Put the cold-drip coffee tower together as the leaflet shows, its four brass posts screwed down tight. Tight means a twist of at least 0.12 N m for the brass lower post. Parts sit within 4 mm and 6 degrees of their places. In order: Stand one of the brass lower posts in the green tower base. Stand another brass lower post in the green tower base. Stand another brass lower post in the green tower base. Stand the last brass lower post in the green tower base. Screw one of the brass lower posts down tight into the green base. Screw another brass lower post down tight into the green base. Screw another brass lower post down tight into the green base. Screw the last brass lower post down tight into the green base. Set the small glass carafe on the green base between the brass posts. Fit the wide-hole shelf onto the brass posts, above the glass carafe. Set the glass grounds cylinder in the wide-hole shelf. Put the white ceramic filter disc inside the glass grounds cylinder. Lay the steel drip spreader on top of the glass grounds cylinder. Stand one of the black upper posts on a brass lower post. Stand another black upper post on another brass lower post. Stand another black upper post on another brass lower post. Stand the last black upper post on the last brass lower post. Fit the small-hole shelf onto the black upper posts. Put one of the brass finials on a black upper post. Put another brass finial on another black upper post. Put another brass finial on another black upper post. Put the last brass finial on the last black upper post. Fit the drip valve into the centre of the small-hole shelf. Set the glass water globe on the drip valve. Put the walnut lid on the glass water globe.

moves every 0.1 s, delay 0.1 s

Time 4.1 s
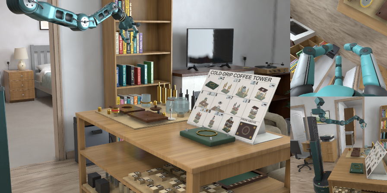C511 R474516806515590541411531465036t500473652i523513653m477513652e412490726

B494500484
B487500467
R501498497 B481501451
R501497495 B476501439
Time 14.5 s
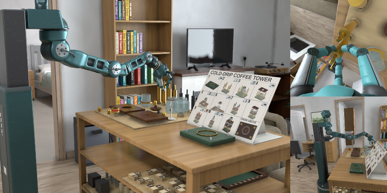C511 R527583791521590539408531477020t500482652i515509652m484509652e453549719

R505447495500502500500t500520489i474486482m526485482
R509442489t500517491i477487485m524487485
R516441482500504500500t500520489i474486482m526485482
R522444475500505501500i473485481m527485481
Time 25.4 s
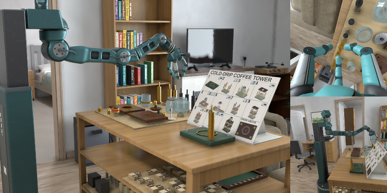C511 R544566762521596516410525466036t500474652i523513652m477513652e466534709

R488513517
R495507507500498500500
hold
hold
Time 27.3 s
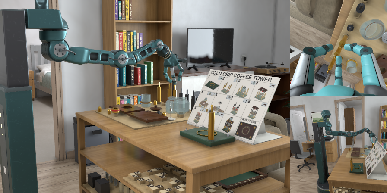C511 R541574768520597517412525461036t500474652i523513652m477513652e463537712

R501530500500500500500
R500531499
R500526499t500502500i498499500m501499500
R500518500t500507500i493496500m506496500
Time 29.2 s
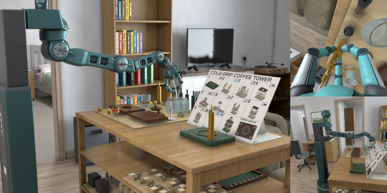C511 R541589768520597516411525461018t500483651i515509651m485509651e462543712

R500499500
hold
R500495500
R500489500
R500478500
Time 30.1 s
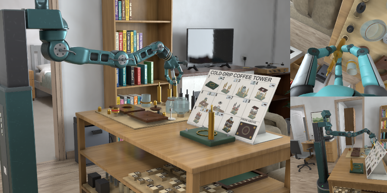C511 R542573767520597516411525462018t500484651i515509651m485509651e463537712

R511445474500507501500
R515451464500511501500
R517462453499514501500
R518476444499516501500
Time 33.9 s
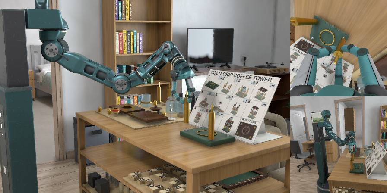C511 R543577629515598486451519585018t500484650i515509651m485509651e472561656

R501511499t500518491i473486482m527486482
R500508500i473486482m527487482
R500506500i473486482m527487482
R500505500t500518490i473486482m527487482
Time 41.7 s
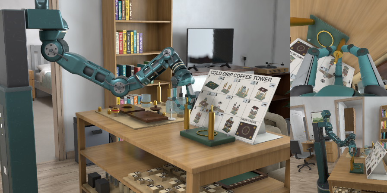C511 R544583629515598486451519585018t500484651i515509651m485509651e470565656

R500504500i473487482m528488482
Ri473487482m528488482
Ri473487482m528488482
Ri473487482m528488482
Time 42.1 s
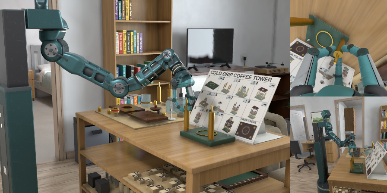C511 R543584629515598486451519585020t500483651i516509652m484509651e470565656

Ri473487482m528488482
Ri473487482m528488482
Rt500513493i479490487m522491487
Rt500505498i492496497m508497497
Rt500499500i501500500m499500500
Rt500499500
Rt500498500i501501500m499501500
Rt500498500i501501500m499501500
Rt500496500i503502500m497502500
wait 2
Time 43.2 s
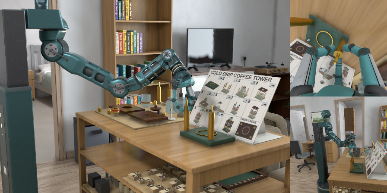C511 R544584629515598486451519585026t500479651i519511652m481511651e470565656

Rt500498500i502501500m498501500
Rt500497501i502501501m498501501
Rt500497501m498501501
R500499500i502501501m498501501
R500493500
R500484500t500499500
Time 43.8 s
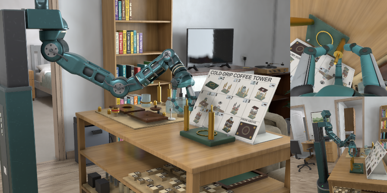C511 R544584629515598486451519585034t500475652i522513653m478513652e470565656

R500470500
R500459501
R502455505500499500500
R505457512500497501500
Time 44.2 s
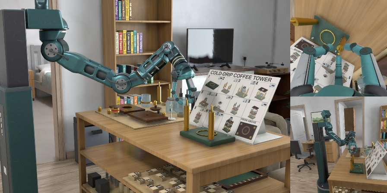C511 R544573629515598486451519585035t500474652i522513653m478513652e473559656

R511468526499492500500
R516481541499488499500
R518494554500484499500
R519499562500482498500
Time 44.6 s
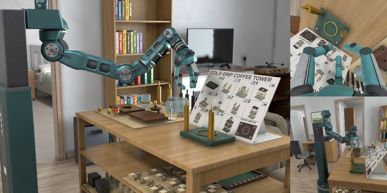C511 R548560639516598487442520579035t500474652i522513653m478513652e477549661

R517502566500481498500
R514502567500482498500
R511502568500482498500
R509502569500481497500
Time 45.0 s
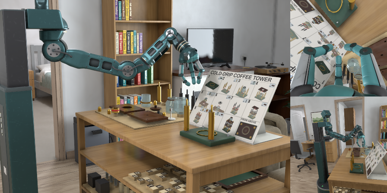C511 R555560665521597492424521562035t500474652i522513653m478513652e477547673

R505503570500481497500
R502503570500482498500
R498503570501482498500
R496504569501482498500
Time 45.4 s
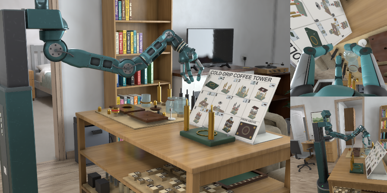C511 R558561698525597498410524537035t500474652i522513653m478513652e474545689

R493505568501482498500
R490505566500483498500
R487505566500483498500
R485505566501483497500
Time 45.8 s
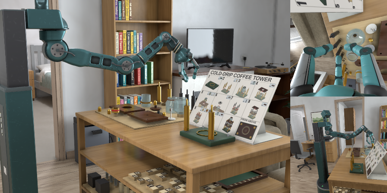C511 R555563723527596504405526516035t500474652i522513653m478513652e470543698

R482505566501483497500
R479506565501483498500
R475505565501483498500
R473505563501484498500
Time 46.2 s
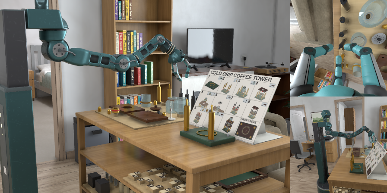C511 R547566754528595512405529490035t500474652i522513653m478513652e463541711

R473507557501485498500
R476508549501487498500
R483508533501491499500
R490507519501495499500
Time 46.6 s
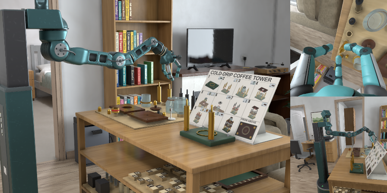C511 R536569777528594518410532471035t500474652i522513653m478513652e457538718

R496505507
R499502502500499500500
hold
hold
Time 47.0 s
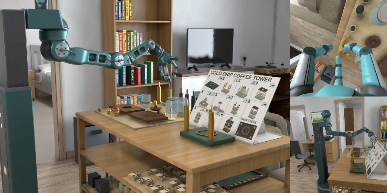C511 R535570780528594519411533468035t500474652i522513653m478513652e457539719

hold
R499502499
R498505499
R498512500
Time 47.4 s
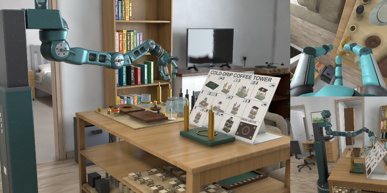C511 R535571780528594520411533469035t500474652i522513653m478513652e457539719

R498520500
R499527500
R500530500
R500530500
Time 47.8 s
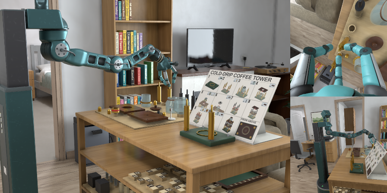C511 R534579780527594520411533468035t500474652i522513653m478513652e456544718

R500527500t500502501i497498500m502499500
R500517500t500507501i492496500m507496500
R500508500t500511500i489494500m510494500
R500502500t500503499i496498499m504498499
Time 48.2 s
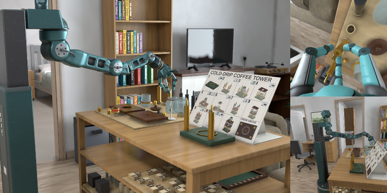C511 R534589780528594520411533469024t500480653i517510653m482510653e455548718

Rt500510495i487493493m513493493
Rt500518491i477487485m522487486
R500500500t500523487i471483479m528484480
Rt500519490i475485483m524486484
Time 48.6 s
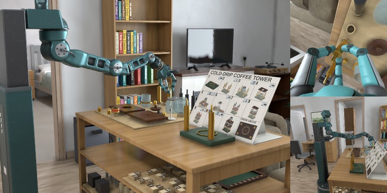C511 R534589780527594519411533468019t500483651i515509652m485509652e455548718

Rt500514493i480489488m519489489
hold
hold
R500493500
R500484500
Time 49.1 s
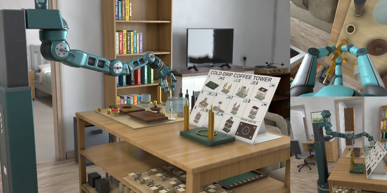C511 R534588779527594519411532468019t500483651i515509652m484509652e455548718

R500470500
R501459499
R505451493501501500500t500516492i477487486m522487486
R511450484500504500500t500518490i475486483m525486483
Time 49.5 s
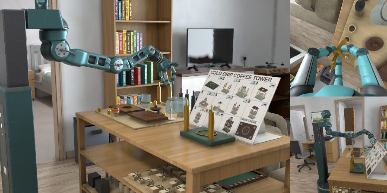C511 R534576779528594520411533469019t500483651i515509652m484509652e456545718

R519453471500507501500t500520489i472484481m527485481
R525456460500510501500
R529461451500512501500
R530464446499514501500m527485481
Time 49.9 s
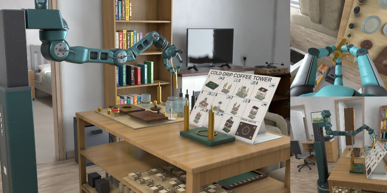C511 R543557766529594517408532479018t500483651i515509652m485509651e461535715

R529469442499514501500
R527473440499515501500
R526476438500515501500
R524477437500515501500
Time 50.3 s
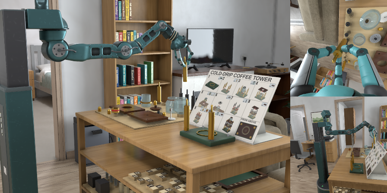C511 R556544739530595510405530501018t500483651i515509652m485509651e470524704

R520479437499514501500
R517479439499514501500
R514481437499515501500
R513485434500515500500
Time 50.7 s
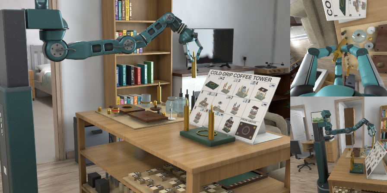C511 R563535713530595503406529520018t500483651i515509652m485509651e475516693

R511497433500515500500
R508510434499515501500
R505526438499514501500
R503537442500514501500
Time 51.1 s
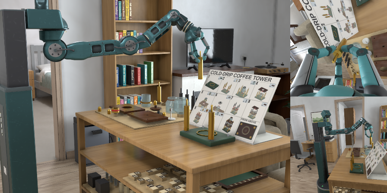C511 R567537688529596497412528537018t500483651i515509652m485509651e478519684

R500544443500513501500
R498544444500513501500
R496545444500513501500
R495544445499513501500
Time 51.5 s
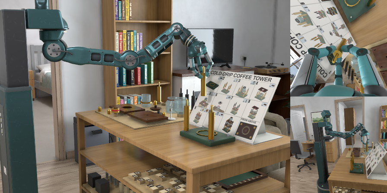C511 R566557662527596492421527555018t500483651i515509652m485509651e479539670

R493542450499512501500
R493538458500510500500i472485480m528485481
R495529471500507500500
R497519484499504500500
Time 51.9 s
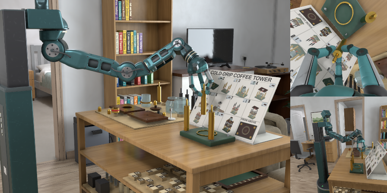C511 R564573644525596488430526566018t500483651i515509652m485509651e477550662

R498508494
hold
R499499500500500500500
Ri472485480m528485481
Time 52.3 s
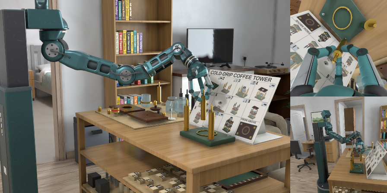C511 R563575642524596487431527567018t500483651i515509652m485509651e476551661

Ri472485480m528485481
Ri472485480m528485481
Ri472485480m528486481
Ri472485480m528486481
Ri472485480m528486481
Rt500519490i472485480m528486481
R500500500i472485480m528486481
R501504500i472485480m528486481
R501509500501500500500i472485480m528486481
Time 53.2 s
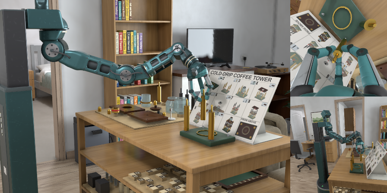C511 R563576642524596487431527567018t500483651i515509652m485509651e476551661

R500511499i472485480m528486481
R500510499i472485480m528486481
R500508500i472485480m528486481
R500507500i472485480m528486481
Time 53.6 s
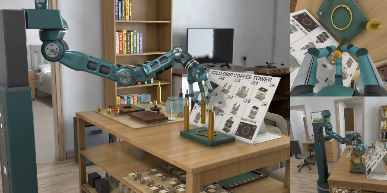C511 R564580642524596488431526567018t500483651i515509652m485509651e476553661

R500506500i471485480m528486481
R499506500i471485480m528486481
R499506500i471485480m528486481
R500505500i471486480m528486481
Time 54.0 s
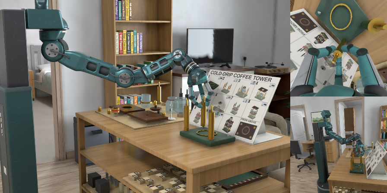C511 R563583642524596488431526567018t500483651i515509652m485509651e475554661

R500503500i471486480m528486481
Ri471486480m528486481
Ri471486480m528486481
Ri471486480m528486481
Ri471486480m528486481
Ri471486480m528486481
Rt500515493i477489486m522489487
Rt500505498i492496496m508496496
Rt500499500i501500500m499500500
Rt500499500
Rt500498500i501501500m499501500
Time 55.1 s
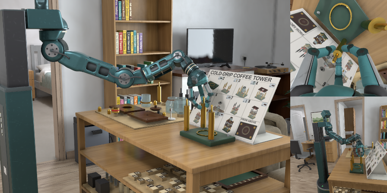C511 R563584642524596488431526567021t500482652i516509652m483510652e475555661

Rt500498500i501501500m499501500
Rt500495500i505503500m496502500
Rt500494500i506504500m495503500
Ri505503500
hold
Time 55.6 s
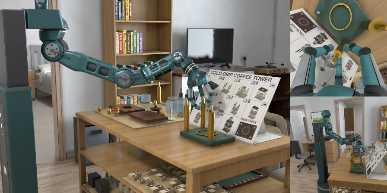C511 R563584642524596488431526567034t500475652i522513652m478512652e475555661

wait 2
R500499500t500499501
R500493500
R500485500
R500471500
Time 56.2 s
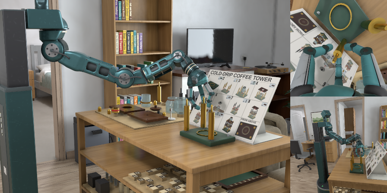C511 R564582642524596488431526567037t500473653i523513652m477513652e475554661

R500460501
R501451506500499500500
R503451513500497500500
R506458528500493499500
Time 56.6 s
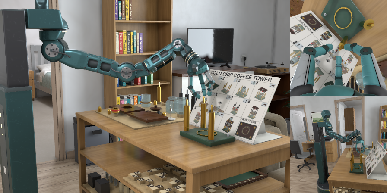C511 R564568642525596488430526567037t500473653i523513652m477513652e478546661

R507469543500489499500
R508478557500486499500
R508482565500484498500
R505483571500483498500
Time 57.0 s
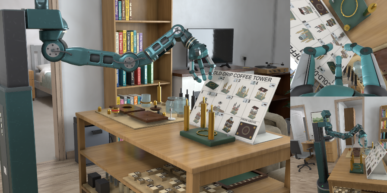C511 R567554659527596491422527557037t500473653i523513652m477513652e480536669

R502483573500482498500
R499483573500482497500
R496487570501483497500
R493493568501484498500
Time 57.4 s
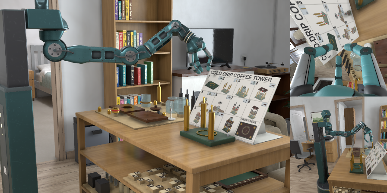C511 R568546692532595499411531533037t500473653i523513652m477513652e478529685

R491500566501484498500
R488506566501484498500
R486511565501484498500
R483514565501485498500
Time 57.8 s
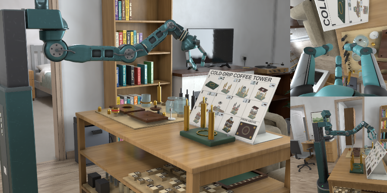C511 R564547720534594508406533512037t500473653i523513652m477513652e474530696

R480515564501485498500
R477515565501484498500
R474516566501483498500
R471516565501483498500
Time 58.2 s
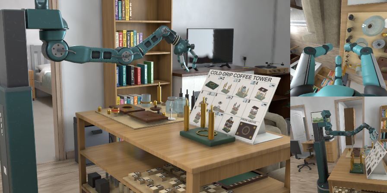C511 R557552744534593515407535494037t500473653i523513652m477513652e469533704

R469515562501484498500
R467514560501485498500
R465515559501485498500
R461515560502484498500
